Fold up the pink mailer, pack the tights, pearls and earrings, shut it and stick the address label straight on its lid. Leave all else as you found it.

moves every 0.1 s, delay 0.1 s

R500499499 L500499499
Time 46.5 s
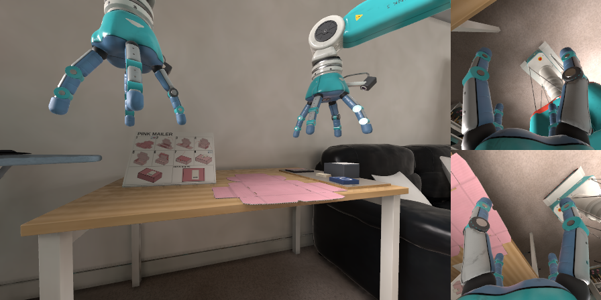C501 R558494335501600500417501444126t500427623i572500623m500572623r428500623e612436286 L464490301500600500583500556126t500573623i573500623m500427623r427500623e416449249 E466501

R500497499 L500497499
R501492499e499491498 L501492499e501495500
R501485499e498483496 L501485499e502488499
R501479499501500500500e498478497 L501479499e503483498
R500476499e499477498 L501476499e503481498
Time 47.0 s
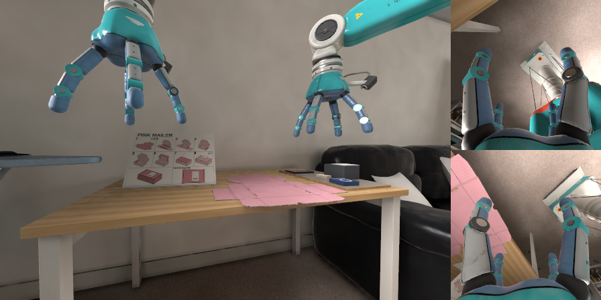C501 R558493335501600500417501444126t500427623i572500623m500572623r428500623e611433285 L464489301500600500583500556126t500573623i573500623m500427623r427500623e417448248 E466501

R500473500e499475498 L501473499e504478497
R501474499e499476498 L501474499e503478497
R500476499e500477499 L500476499501500500500e502479498
R500479499e500478500 L500479500e502481498
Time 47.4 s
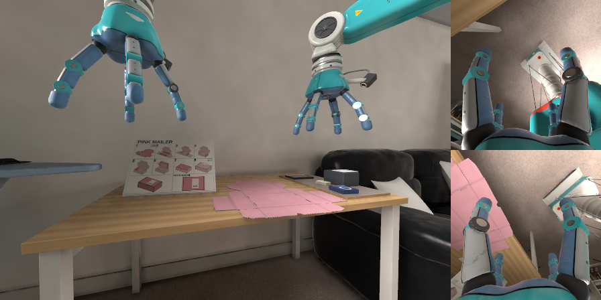C501 R559492335501600500417501444126t500427623i572500623m500572623r428500623e611433285 L464488301500600500583500556126t500573623i573500623m500427623r427500623e419449248 E466501

R500479500e500478500 L500478500e503480498
R500478500e499478499 L500478499e503480498
R500479500e499479499 L500479499e502481499
R500481499e500480500 L500481500e502482499
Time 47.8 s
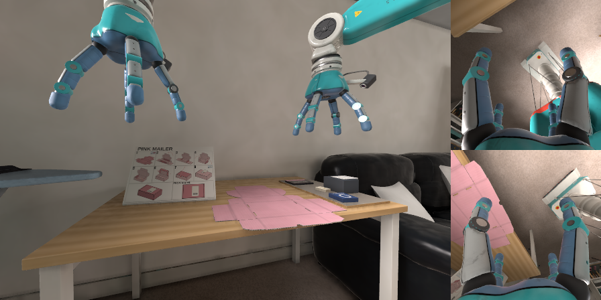C501 R558492336501600500417501444126t500427623i572500623m500572623r428500623e610432285 L464489301500600500583500556126t500573623i573500623m500427623r427500623e419449247 E466501

R501481499e500479500 L500481500e502482499
R501478500e499477499 L501479500e503480499
R500477500e498477499 L501478499e503480499
R500478499e498477499 L500478499e502481499
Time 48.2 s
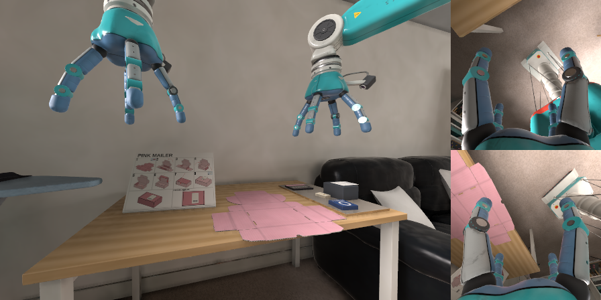C501 R558493336501600500417501444126t500427623i572500623m500572623r428500623e610432284 L464489302500600500583500556126t500573623i573500623m500427623r427500623e420450246 E466501

R500480499e498477499 L500479499e502481499
R500480500e498477499 L500480499e502481500
R500482500e498477500 L500483500499500500500e501483500
R500487500e498480500 L500488500e500487501
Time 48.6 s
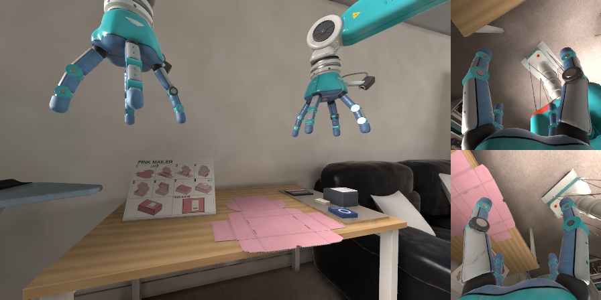C501 R558494336501600500417501444126t500427623i572500623m500572623r428500623e609431284 L464490302500600500583500556126t500573623i573500623m500427623r427500623e421451246 E466501

Re497488499 L500494500
hold
R501498499
hold
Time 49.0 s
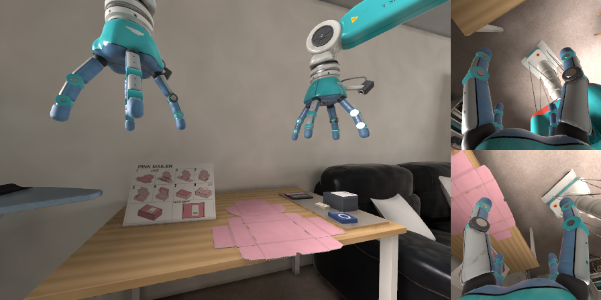C501 R558496336501600500417501444126t500427623i572500623m500572623r428500623e608432284 L464492302500600499583500556126t500573623i573500623m500427623r427500623e421453246 E466501

hold
hold
B500500497
B500500492
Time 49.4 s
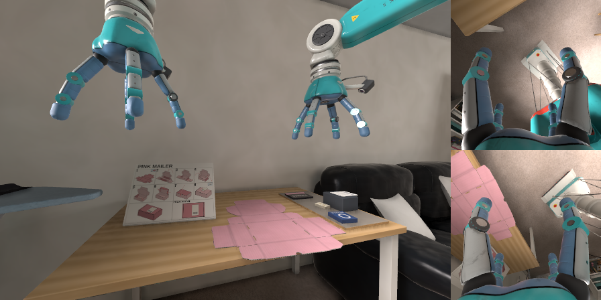C501 R558495336501600500417501444126t500427623i572500623m500572623r428500623e608432284 L464492302500600499583500556126t500573623i573500623m500427623r427500623e421453246 E466501

B500500483
B500500475
B500499468
R501499499 B500498462
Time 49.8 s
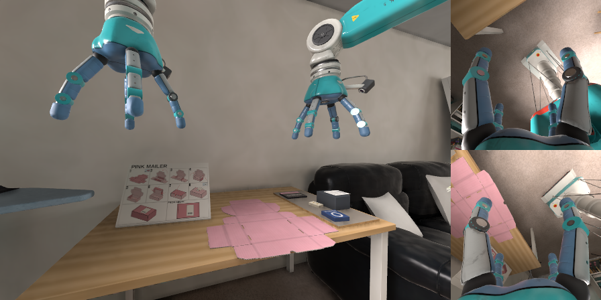C501 R558495336501600500417501444126t500427623i572500623m500572623r428500623e609432282 L464492302500600499583500556126t500573623i573500623m500427623r427500623e421453247 E466501

L501499500 B500497456
R501499500 B500496451
B500494445
B500493440
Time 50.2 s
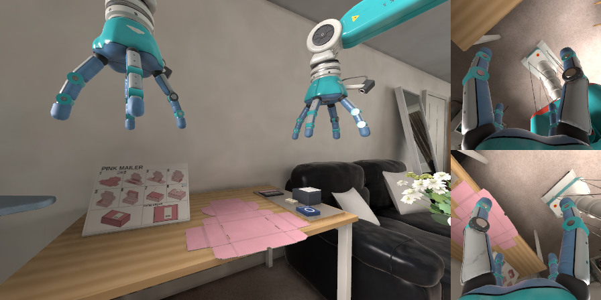C501 R558495336501600500417501444126t500427623i572500623m500572623r428500623e610432281 L464492302500600499583500556126t500573623i573500623m500427623r427500623e421453248 E466501

B500491435
L501499500 B501489432
R501499500 B500487430
B499485427
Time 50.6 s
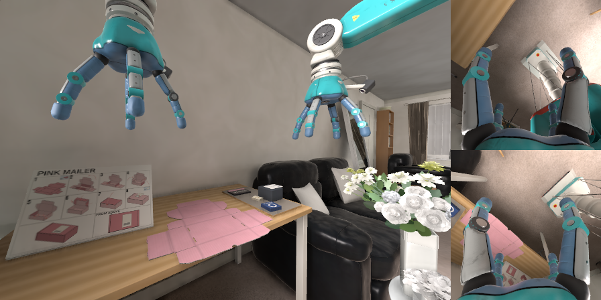C501 R558495336501600500417501444126t500427623i572500623m500572623r428500623e610432281 L464492302500600499583500556126t500573623i573500623m500427623r427500623e422453249 E466501

L500498500 B499482426
B499480420
L501499500 B500478420
B500475417
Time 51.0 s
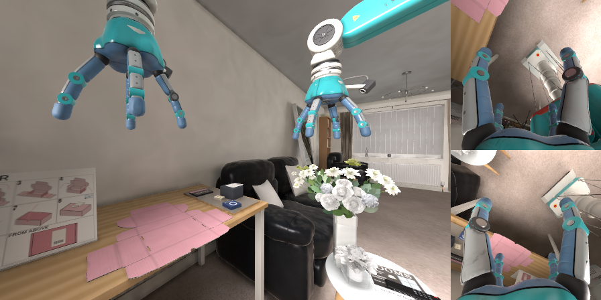C501 R559495336501600500417501444126t500427623i572500623m500572623r428500623e611432280 L464492302500600499583500556126t500573623i573500623m500427623r427500623e422453249 E466501

B502473418
B503470421
L500499500 B505468419
B506465428
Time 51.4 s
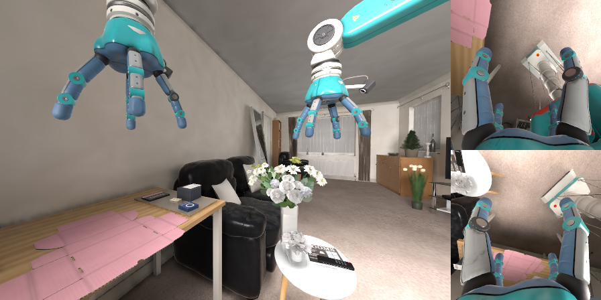C501 R559495336501600500417501444126t500427623i572500623m500572623r428500623e611432280 L464492302500600499583500556126t500573623i573500623m500427623r427500623e422453250 E466501

B507463441
B506461443
B505459447
B505456453
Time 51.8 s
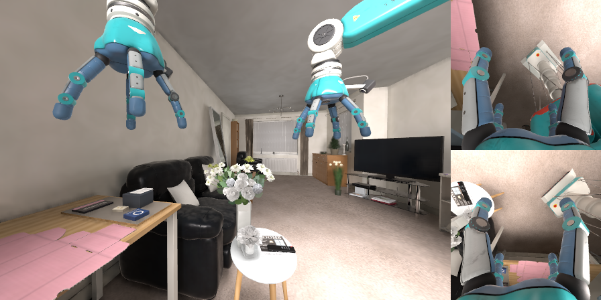C501 R559495336501600500417501444126t500427623i572500623m500572623r428500623e610432281 L464492302500600499583500556126t500573623i573500623m500427623r427500623e422453249 E466501

B504454458
B503453462
B503451467
R500499500 B502449473
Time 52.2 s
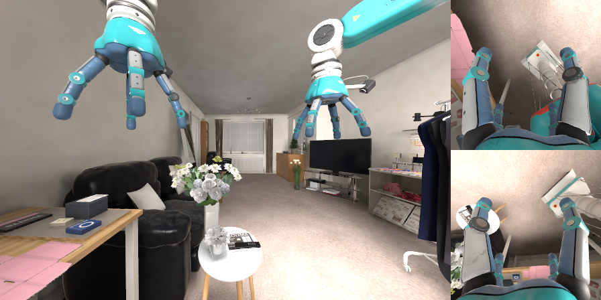C501 R559495336501600500417501444126t500427623i572500623m500572623r428500623e609432282 L464492302500600499583500556126t500573623i573500623m500427623r427500623e422453249 E466501

B502448480
B501447483
B500445490
B499444496
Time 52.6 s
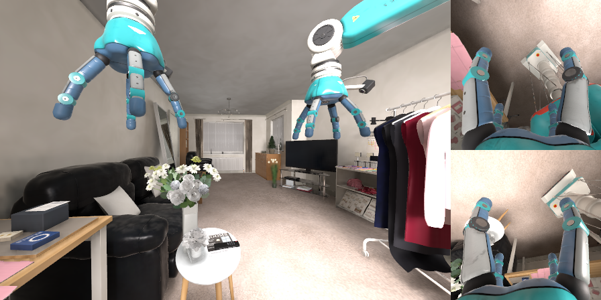C501 R558495336501600500417501444126t500427623i572500623m500572623r428500623e608432284 L464492302500600499583501556126t500573623i573500623m500427623r427500623e421453247 E466501

R500498499 B499444493
hold
B503443502
B511443505
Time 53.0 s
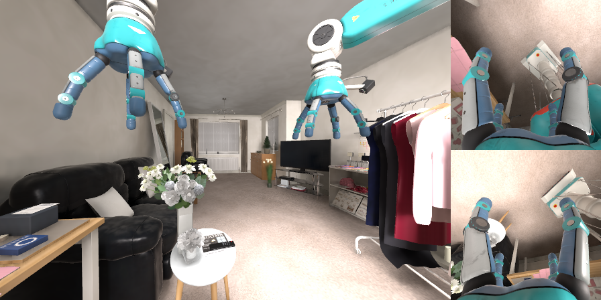C501 R558495336501600500417501444126t500427623i572500623m500572623r428500623e608432283 L464492302500600499583500556126t500573623i573500623m500427623r427500623e421453248 E466501

R499499501 B520443512
L497500503 B528444516
L497500502 B536445517
B543445516
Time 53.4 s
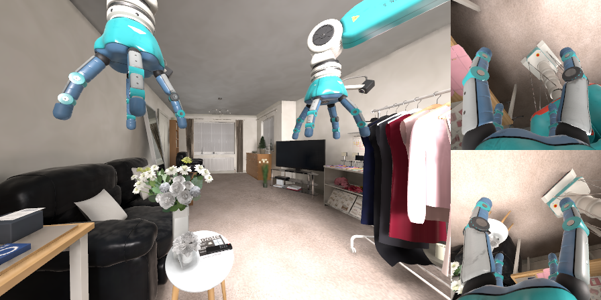C501 R558495336501600500417501444126t500427623i572500623m500572623r428500623e607432285 L464492302500600499583500556126t500573623i573500623m500427623r427500623e420453249 E466501

R500499499 B549446516
B556447516
B562448515
B565448514
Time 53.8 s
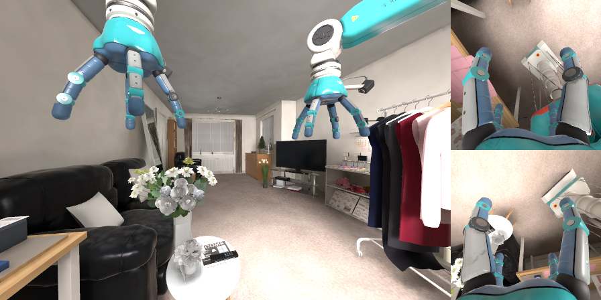C501 R558495336501600500417501444126t500427623i572500623m500572623r428500623e606432287 L464492302500600500583500556126t500573623i573500623m500427623r427500623e419453250 E466501

B567449514
B569450514
B569451514
B568452514
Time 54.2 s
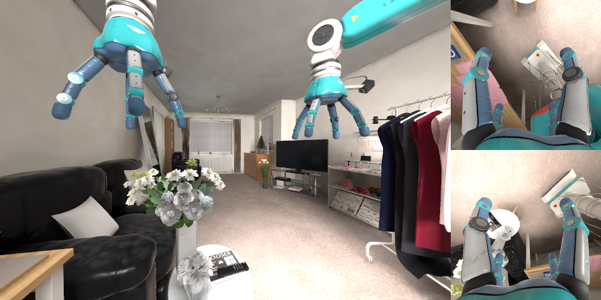C501 R558495336501600500417501444126t500427623i572500623m500572623r428500623e606432286 L464492302500600499583500556126t500573623i573500623m500427623r427500623e419453250 E466501

B566452514
B563453515
B558454516
B552454516
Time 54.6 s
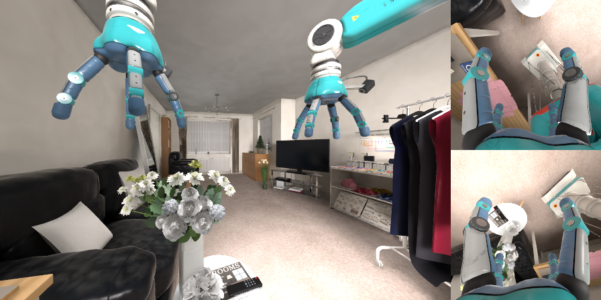C501 R558495336501600500417501444126t500427623i572500623m500572623r428500623e607432286 L464492302500600499583500556126t500573623i573500623m500427623r427500623e420453249 E466501

B545455517
B538455519
B529455519
B521455520
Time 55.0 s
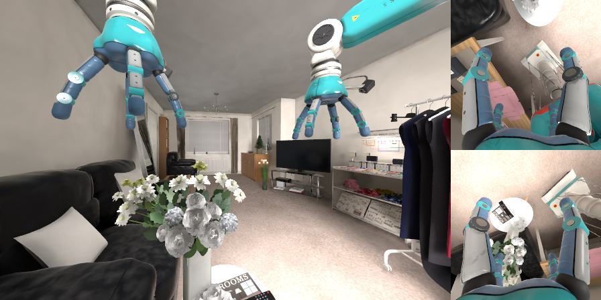C502 R558495336501600500417501444126t500427623i572500623m500572623r428500623e608432284 L464492302500600499583500556126t500573623i573500623m500427623r427500623e421453247 E466501

B512455522
R501498498
B499455529
B497457522
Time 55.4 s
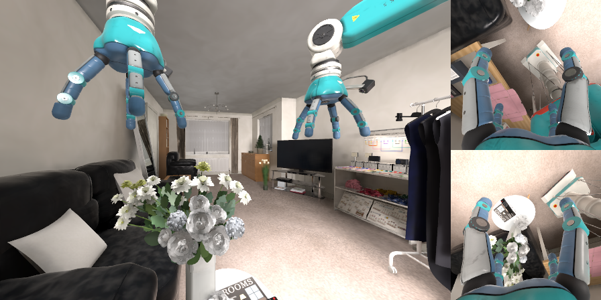C501 R558495336500600500417500444126t500427623i572500623m500572623r428500623e607432285 L464492302500600499583501556126t500573623i573500623m500427623r427500623e421453246 E466501

B496458519
B496458525
L500498498 B496460527
B496461535
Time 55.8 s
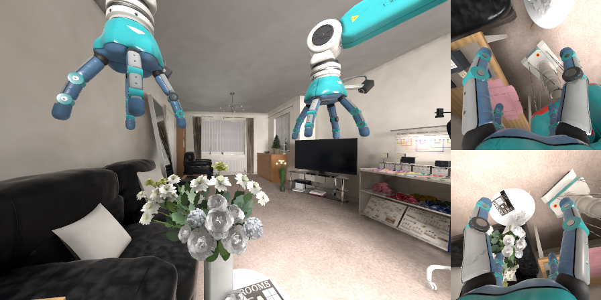C501 R558495336501600500417501444126t500427623i572500623m500572623r428500623e607432285 L464492302500600499583500556126t500573623i573500623m500427623r427500623e421453245 E466501

R500499500 B496462546
R499499500 B496464552
B496465558
L499499499 B497467562
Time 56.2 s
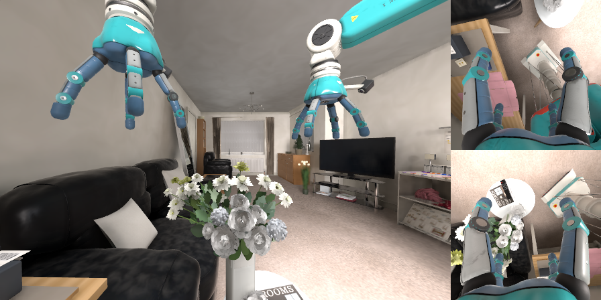C501 R558495336501600500417501444126t500427623i572500623m500572623r428500623e606432287 L464492302500600499583500556126t500573623i573500623m500427623r427500623e420453244 E466501

B497469563
R500499500 B497471571
B497474574
B498476575
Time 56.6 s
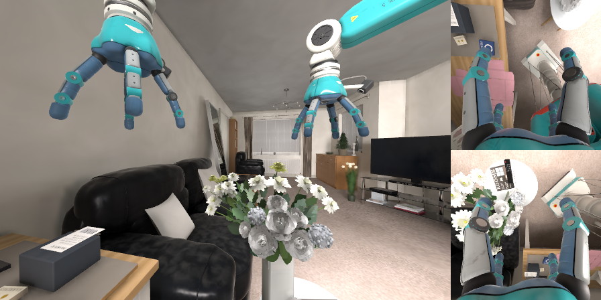C501 R558495336501600500417501444126t500427623i572500623m500572623r428500623e606432287 L464492302500600499583500556126t500573623i573500623m500427623r427500623e420453244 E466501

B499479578
R499499500 B499481583
B500483584
B500485581
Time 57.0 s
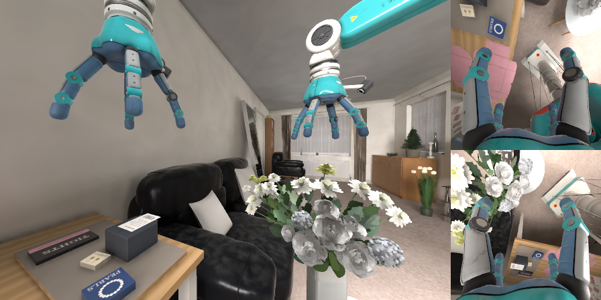C501 R558495336501600500417501444126t500427623i572500623m500572623r428500623e606432287 L464492302500600499583500556126t500573623i573500623m500427623r427500623e420453244 E466501

B501488580
B502490577
L499499500 B503492575
L499499500 B503494573
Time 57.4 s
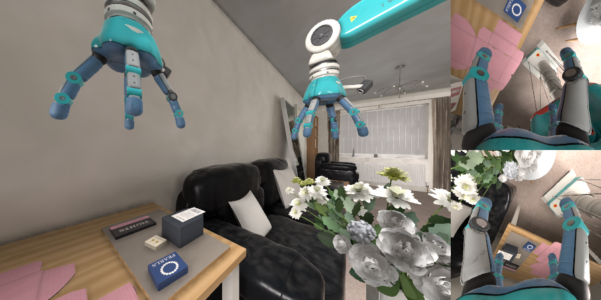C501 R558495336501600500417501444126t500427623i572500623m500572623r428500623e606432287 L464492302500600499583500556126t500573623i573500623m500427623r427500623e420453244 E466501

B503496568
B503498563
B503500556
B503502549
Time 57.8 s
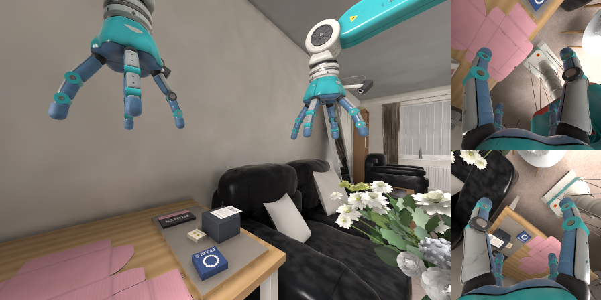C501 R558495336501600500417501444126t500427623i572500623m500572623r428500623e606432286 L464492302500600499583500556126t500573623i573500623m500427623r427500623e420453245 E466501

R501499499 B502503542
B501505534
B501506525
R501499499 B501507518
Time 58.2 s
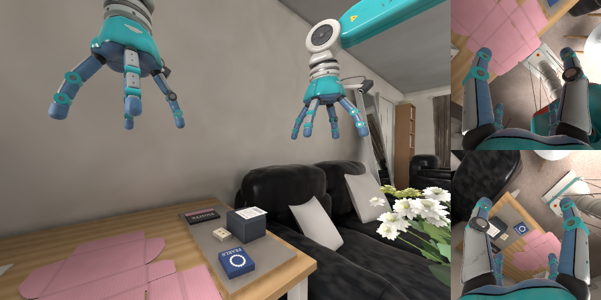C501 R558495336501600500417501444126t500427623i572500623m500572623r428500623e607432285 L464492302500600499583500556126t500573623i573500623m500427623r427500623e420453246 E466501

R502499499 L502499500 B501508510
hold
hold
hold
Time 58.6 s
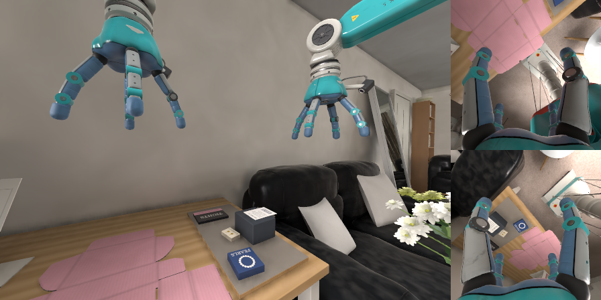C501 R558495336501600500417501444126t500427623i572500623m500572623r428500623e608432284 L464492302500600499583500556126t500573623i573500623m500427623r427500623e421453246 E466501

hold
hold
B500500500 E508508
E530532
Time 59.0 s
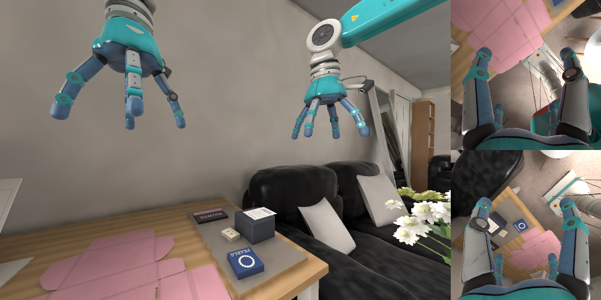C501 R558495336501600500417501444126t500427623i572500623m500572623r428500623e608432283 L464492302500600499583500556126t500573623i573500623m500427623r427500623e421453246 E466501

E561565
E591596
E608614
E607613
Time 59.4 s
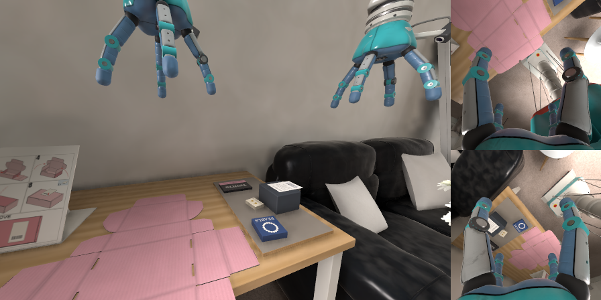C518 R585488315501600500405501467126t500427623i572500623m500572623r428500623e620424252 L486484307500600499594500533126t500573623i573500623m500427623r427500623e430445265 E481517

E587592
E554558
hold
hold
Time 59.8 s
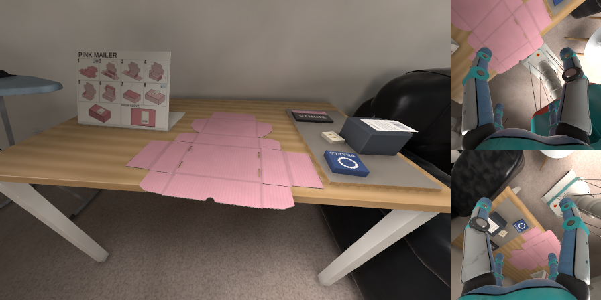C539 R612477281501600500400501502126t500427623i572500623m500572623r428500623e623414210 L516474308500600500600500498126t500573623i573500623m500427623r427500623e448435288 E501539

hold
hold
hold
hold
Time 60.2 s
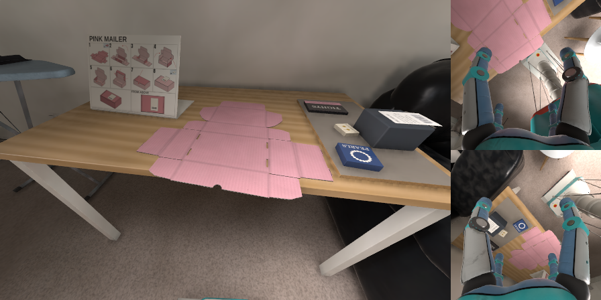C540 R613477280501600500400501504126t500427623i572500623m500572623r428500623e622413208 L517473308500600500600500496126t500573623i573500623m500427623r427500623e450434289 E502540

hold
Li504500498r496500498
Li511500494r489500494
Li516500491r484500491
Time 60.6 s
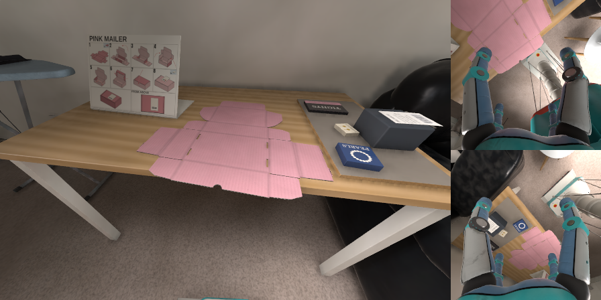C540 R613477280501600500400501504126t500427623i572500623m500572623r428500623e622413208 L517473308500600500600500496126t500573623i574500622m500427623r426500622e450434289 E502540

Li519500488r481500488
hold
Li508500494r492500494
hold
